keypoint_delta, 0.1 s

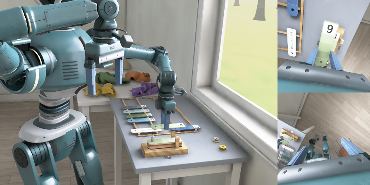R -86 256 796, 0 100 0, -53 0 -85, 110. L 128 555 1182, 0 100 0, 22 0 -98, 39. Base. Camera 668, 1 33 94, 100 -3 0

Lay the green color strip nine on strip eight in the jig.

L489503474498500504501501493 B500500500
